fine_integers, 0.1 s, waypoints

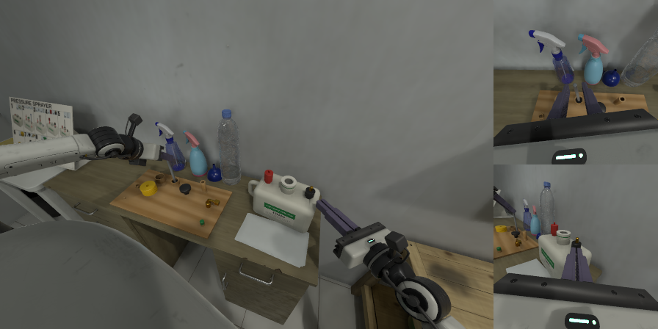R 539 62 159, 55 82 -18, 83 -56 0, 3. L 406 627 165, 62 31 -72, 45 -89 0, 32. Base. Head 36 40. Camera 139 49 594, 62 44 -64, 58 -81 0
53922,6199,15877,-17941,-9591,-15023,326,40642,62676,16519,-26830,-6419,-10935,3154,0,0,0,6197,6989

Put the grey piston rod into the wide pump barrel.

53897,6301,15876,-17935,-9591,-15024,663,41476,63175,15320,-26827,-6351,-10860,3154,-1,0,4,6178,6993
